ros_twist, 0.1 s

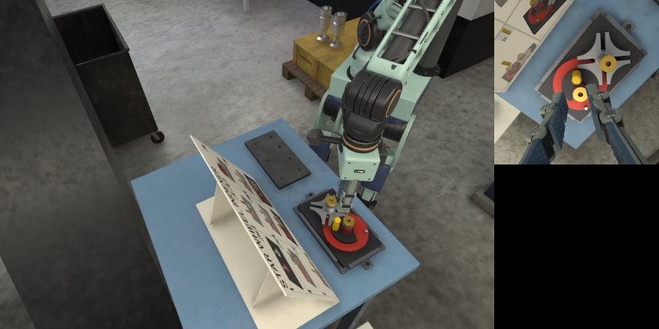R 532 144 1054, 0 0 -100, -87 -49 0, 27. Base. Camera 961 246 1655, -49 -43 -76, -59 80 -7

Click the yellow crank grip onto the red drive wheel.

finished: true
